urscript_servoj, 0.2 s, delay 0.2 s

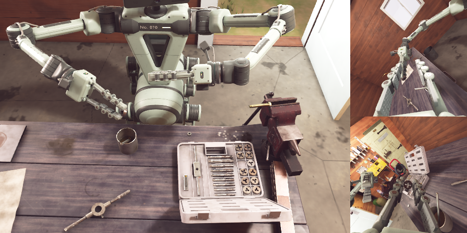R joints 105 57 -89 100 -47 29 23, 649 -71 243, 49 85 -21, 40 -44 -80, 22. L joints 128 47 -119 88 14 59 -121, 559 41 297, -5 -99 -15, -78 13 -61, 40. Torso joints 228. Camera 1199 111 903, -63 -1 -78, -3 100 0
servoj([1.8293, 0.9915, -1.5447, 1.7481, -0.8186, 0.5056, 0.3990]) # right
rq_move(206) # right
servoj([2.2411, 0.8224, -2.0842, 1.5306, 0.2482, 1.0351, -2.1109]) # left
rq_move(166) # left
set_torso([0.228])

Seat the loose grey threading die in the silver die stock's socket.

servoj([1.6652, 1.0097, -1.3606, 1.8076, -0.6329, 0.4287, 0.2550]) # right
rq_move(255) # right
servoj([2.0804, 0.9011, -1.9960, 1.6967, 0.4807, 0.7520, -2.2734]) # left
